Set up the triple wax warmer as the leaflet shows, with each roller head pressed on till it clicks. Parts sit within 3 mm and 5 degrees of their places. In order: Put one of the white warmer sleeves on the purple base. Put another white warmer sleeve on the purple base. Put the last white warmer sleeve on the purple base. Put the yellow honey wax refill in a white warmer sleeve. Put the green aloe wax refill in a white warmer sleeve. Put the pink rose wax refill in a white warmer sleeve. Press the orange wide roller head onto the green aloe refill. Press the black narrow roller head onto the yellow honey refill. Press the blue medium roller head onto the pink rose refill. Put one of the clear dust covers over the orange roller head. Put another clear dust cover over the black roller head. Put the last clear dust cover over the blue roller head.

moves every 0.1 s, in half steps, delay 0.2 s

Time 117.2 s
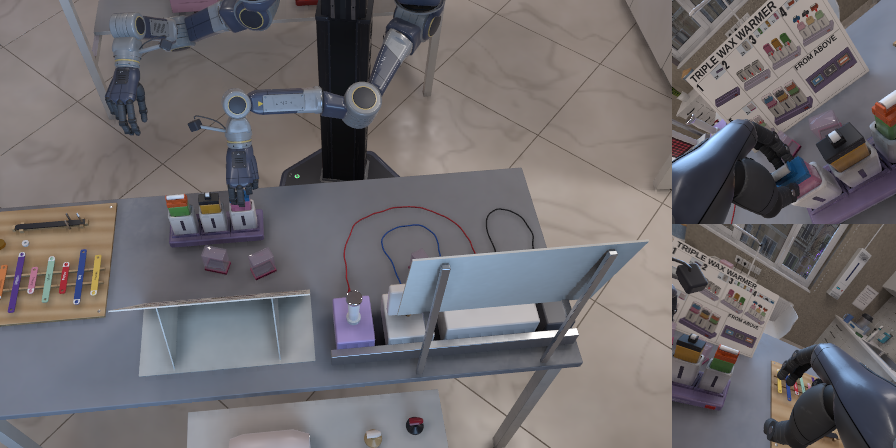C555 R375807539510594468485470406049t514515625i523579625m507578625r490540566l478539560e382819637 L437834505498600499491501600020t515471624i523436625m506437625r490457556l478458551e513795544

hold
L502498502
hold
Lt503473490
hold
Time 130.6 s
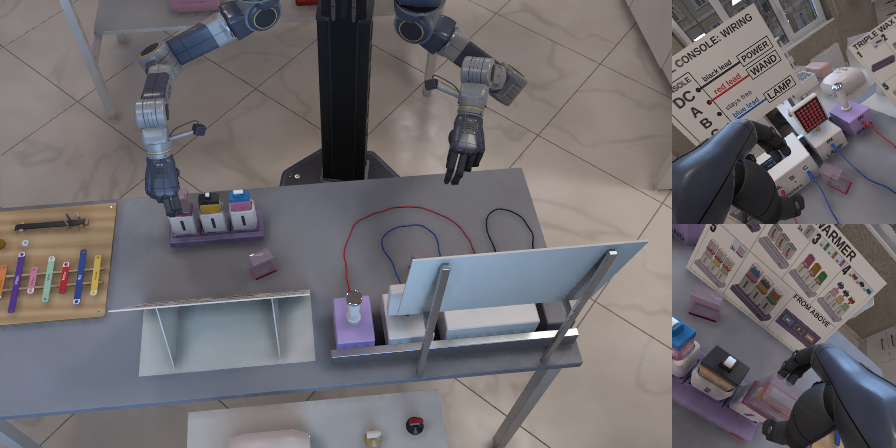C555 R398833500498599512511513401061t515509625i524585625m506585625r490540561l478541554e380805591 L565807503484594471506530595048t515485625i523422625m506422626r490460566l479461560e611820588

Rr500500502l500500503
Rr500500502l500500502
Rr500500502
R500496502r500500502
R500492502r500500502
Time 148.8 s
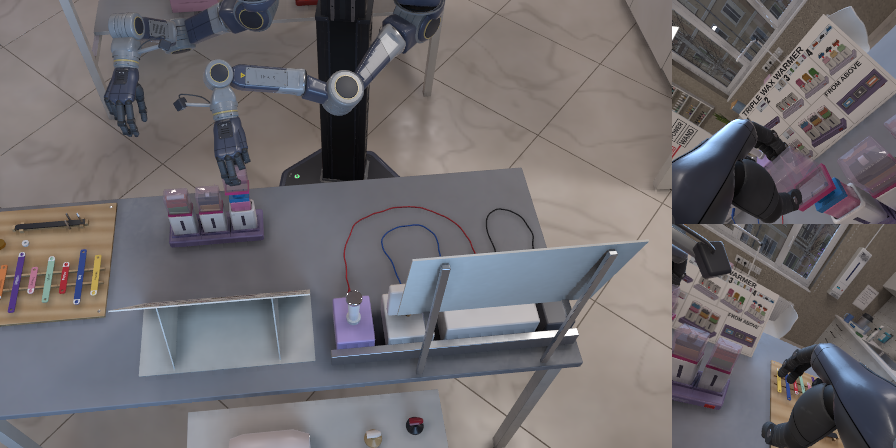C555 R374807539510594468485470406057t515511624i524583626m506583626r490541566l479539559e383820636 L437815505518596477493525597031t514479624i523433625m506433625r490458556l478458551e502792551

L502518502
L502518502
L504518502
L504518502
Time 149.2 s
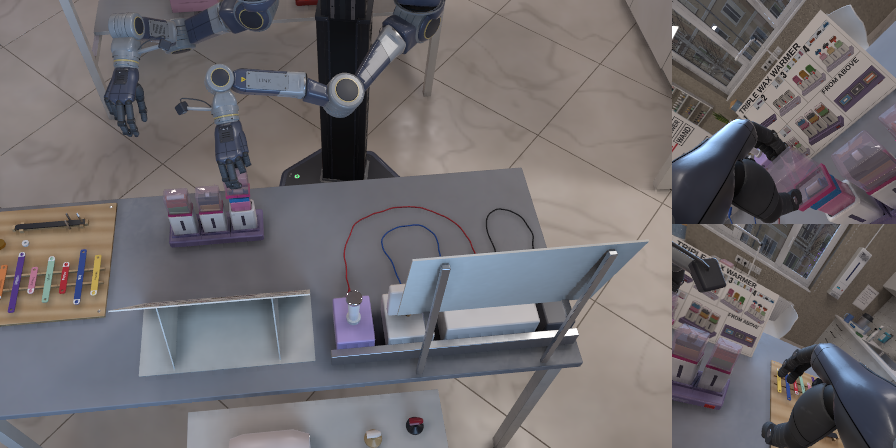C555 R374807539510594468485470406057t515511624i524583626m506583626r490541566l479539559e383820636 L437819505518596477493525597031t514479624i523433625m506433625r490458556l478458551e502794552

L504520502
L502524502
L502528502
L502530502
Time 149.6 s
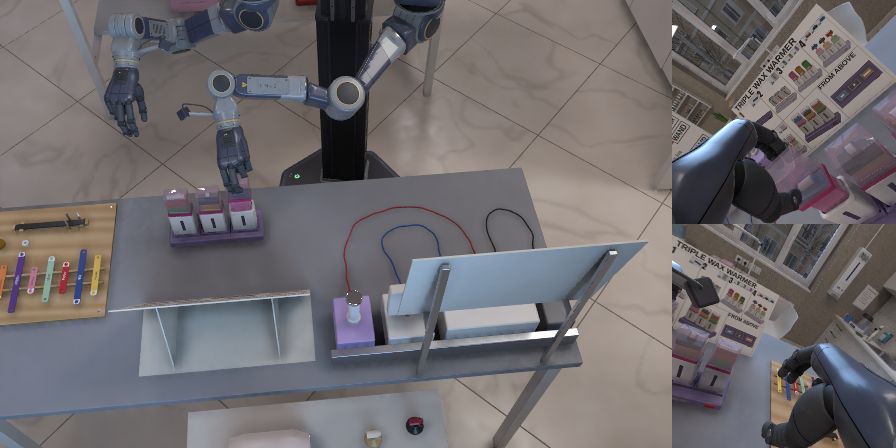C555 R374807539510594468485470406057t515511624i524583626m506583626r490541566l479539559e383820636 L437825505518596477493525597031t514479624i523433625m506433625r490458556l478458551e503797552

L504528502
L504524502
L502522502
L502516502
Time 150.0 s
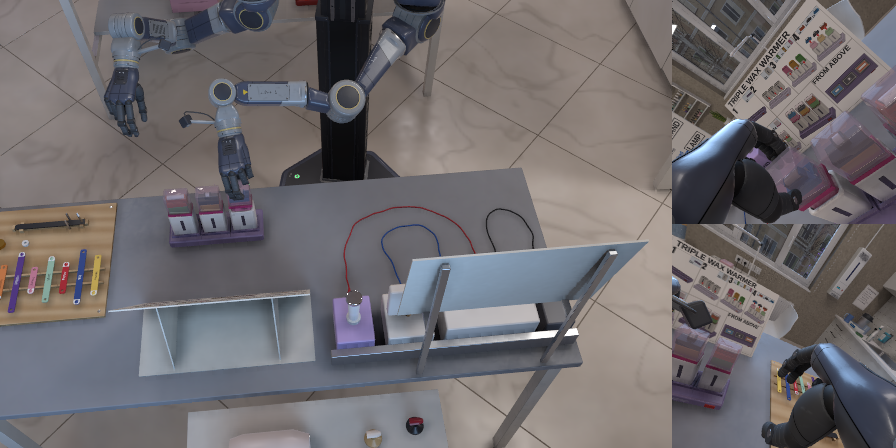C555 R374807539510594468485470406057t515511624i524583626m506583626r490541566l479539559e383820636 L437830505518596477493525597031t514479624i523433625m506433625r490458556l478458551e504801552

L502510502
hold
hold
Lt501488498i500505499m500505499
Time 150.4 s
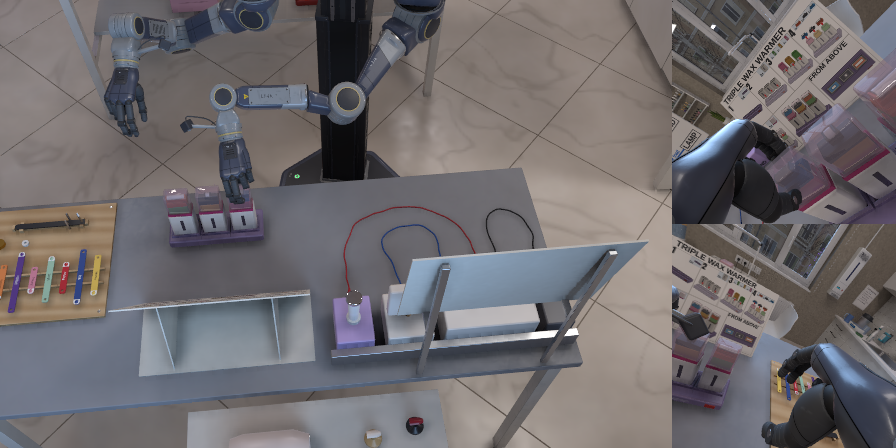C555 R374807539510594468485470406057t515511624i524583626m506583626r490541566l479539559e383820636 L437833505518596477493525597032t514480625i524432625m506432626r490458556l478458551e504802553

Lt500496500i500502500m500502500
Lt500501500i500499500m500499500
Lt500502500i500498500m500498500
Lt500503500i500497500m500497500
Lt500504500i500496500m500496500
Lt500510500i500488500m500487500r500500503l500501504
Lt501517500i500480500m500480500r500501504l500501503
Li500482500m500482500r500502507l501502505
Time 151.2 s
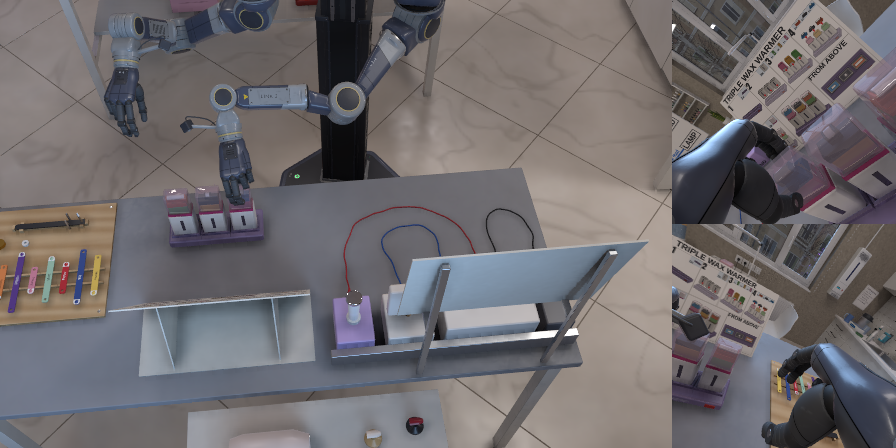C555 R374807539510594468485470406057t515511624i524583626m506583626r490541566l479539559e383820636 L437833505518596477493525597052t514488625i524422626m506421626r490458558l478459553e504802553

Ll500500503
Lr500499503l500500503
Lr500500502l500500502
Lr500500502
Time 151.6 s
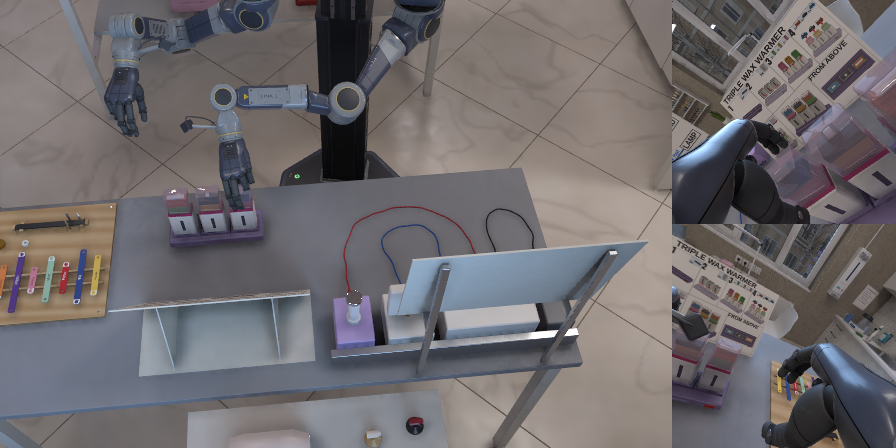C555 R374807539510594468485470406057t515511624i524583626m506583626r490541566l479539559e383820636 L437833505518596477493525597077t515500625i524407625m506407626r490459564l478460557e504802553

Lt500499500l501500501
L504496502r500501501l501500501
L504490502
L502484502l500501501e494486498
L502476504e494480496
L504466502
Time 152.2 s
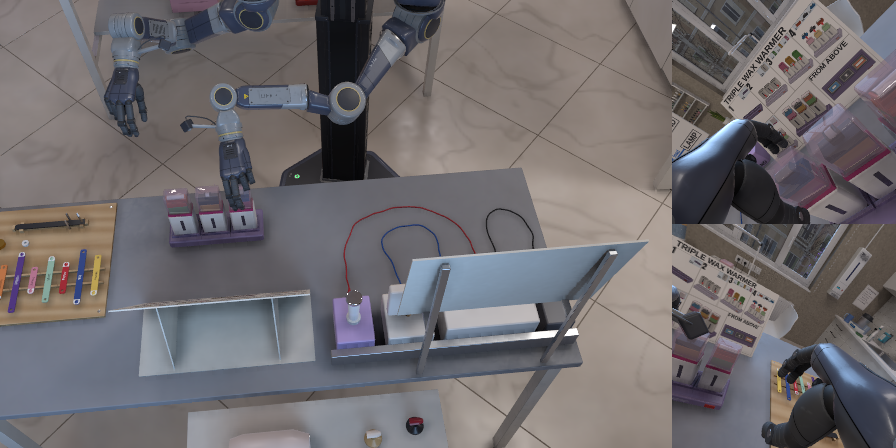C555 R374807539510594468485470406057t515511624i524583626m506583626r490541566l479539559e383820636 L437832505518596477493525597077t515499625i524407625m506407626r490460566l479460559e504801552

L504450504
L510436508502500500500
L528432526
L547440543
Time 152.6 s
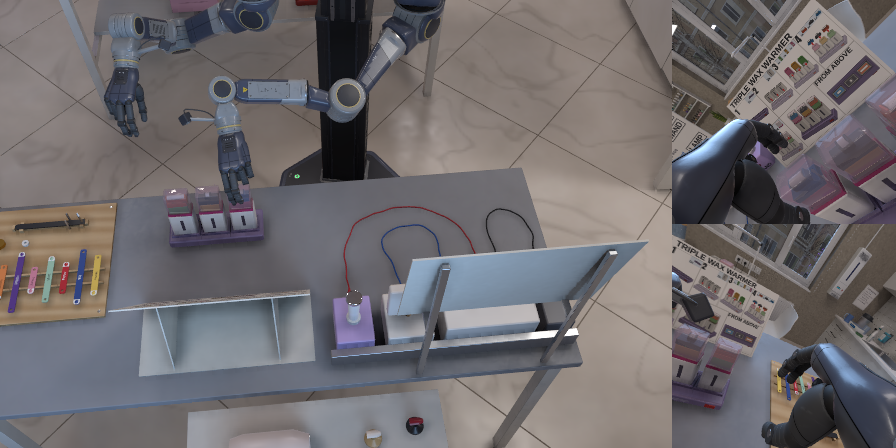C555 R374807539510594468485470406057t515511624i524583626m506583626r490541566l479539559e383820636 L437823505518596477493525597077t515499625i524407625m506407626r490460566l478461559e503796551

R504496502 L546462541
L536480532
L524484528500500500500e520474482
L524486526e536418466
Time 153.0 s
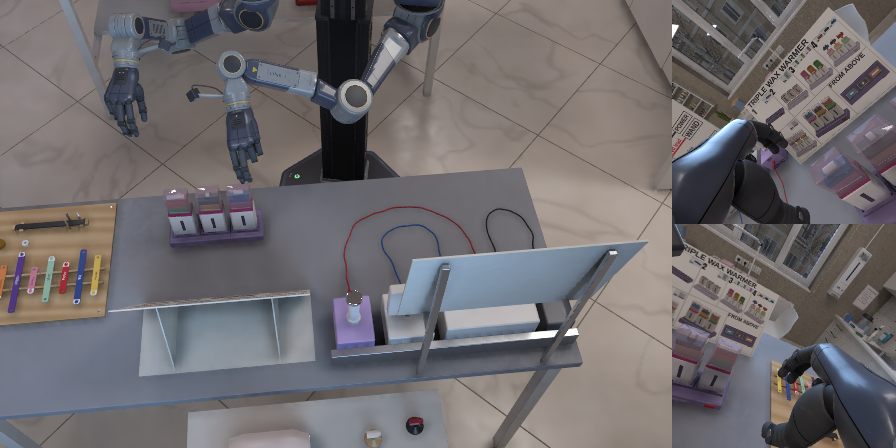C555 R374807539510594468485470406057t515511624i524583626m506583626r490541566l479539559e383820636 L446812513518596477493524597077t515499625i524407625m506407626r490460566l478461559e509796547

Re500500500 L532488526e538410470
Re500500498 L542486534e538414480
R504498502 L547484543e540408486
L542484538e532424494
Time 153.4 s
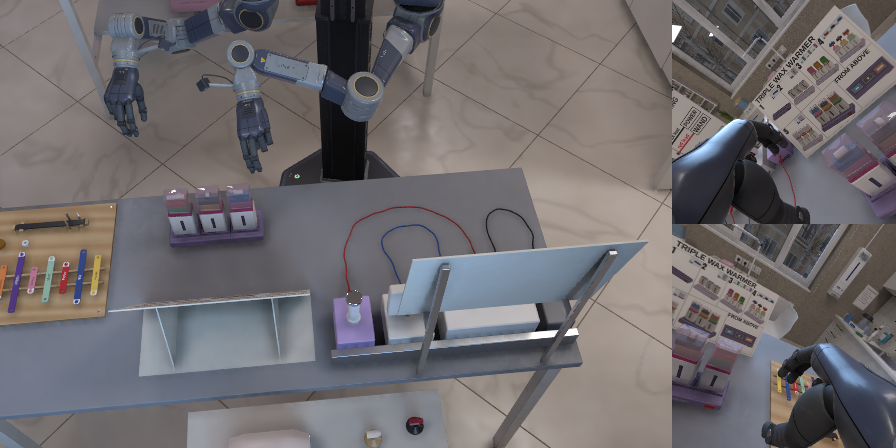C555 R374807539510594468485470406057t515511624i524583626m506583626r490541566l479539559e383820636 L451810518518596477493525597077t515499625i524407625m506407626r490460566l478461559e517779541

L530488526502498498500e518452500
L516494514e506476502
hold
hold
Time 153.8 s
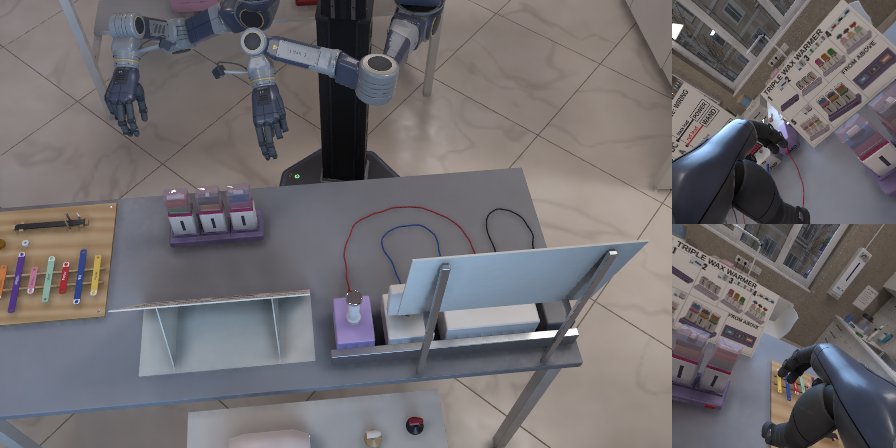C555 R374807539510594468485470406057t515511624i524583626m506583626r490541566l479539559e383820636 L459807525519596477493525597077t515499625i524407625m506407626r490460566l478461559e522767540

hold
hold
hold
hold
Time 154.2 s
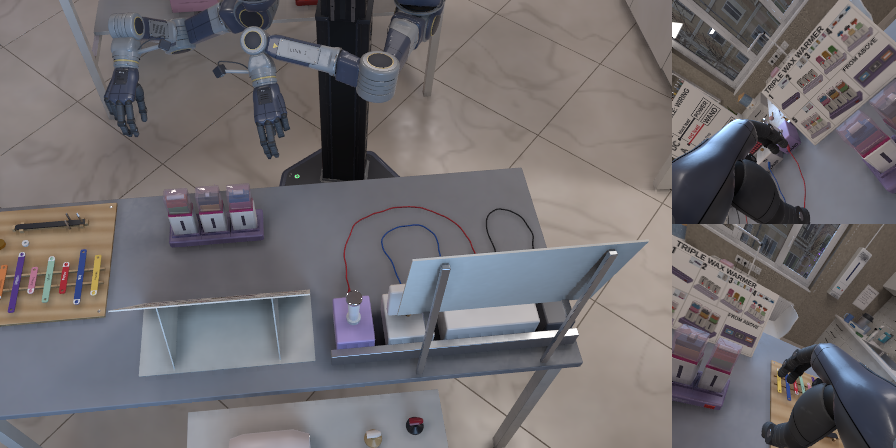C555 R374807539510594468485470406057t515511624i524583626m506583626r490541566l479539559e383820636 L459807525519596478493524597077t515499625i524407625m506407626r490460566l478461559e522767540

hold
hold
hold
hold
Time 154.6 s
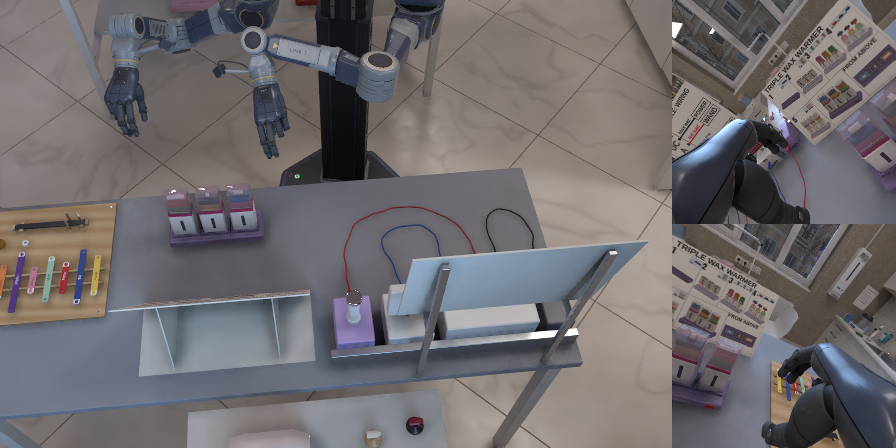C555 R374807539510594468485470406057t515511624i524583626m506583626r490541566l479539559e383820636 L459807525519596478493524597077t515499625i524407625m506407626r490460566l478461559e522767540

hold
hold
hold
hold
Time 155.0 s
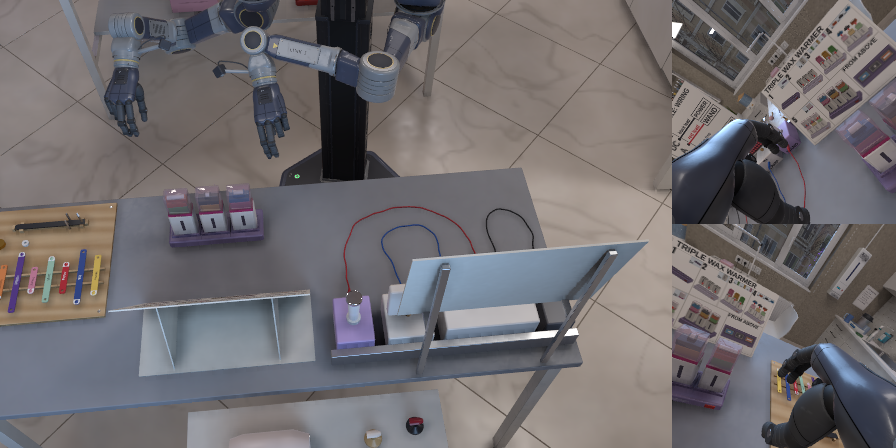C555 R374807539510594468485470406057t515511624i524583626m506583626r490541566l479539559e383820636 L459807525519596478493524597077t515499625i524407625m506407626r490460566l478461559e522767540

done
